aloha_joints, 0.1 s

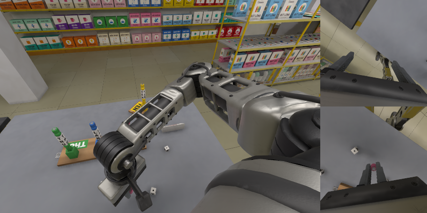R joints 76 31 -102 129 -112 83 -96, 274 -76 50, 1 0 -100, -28 96 0, 15. L joints 102 77 -96 110 -85 95 -147, 385 371 202, 0 0 -100, 0 -100 0, 110. Torso joints 464. Base. Camera 106 -53 496, 59 -48 -65, -63 -78 0
[1.785, 1.352, -1.668, 1.918, -1.489, 1.660, -2.573, 1.00, 1.326, 0.548, -1.774, 2.256, -1.951, 1.452, -1.674, 0.13, 0.464, 0.000, 0.000, 0.000]

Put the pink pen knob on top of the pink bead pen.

[1.785, 1.352, -1.668, 1.918, -1.489, 1.660, -2.573, 1.00, 1.417, 0.641, -1.700, 2.221, -1.808, 1.470, -1.825, 0.00, 0.464, 0.000, 0.000, 0.000]
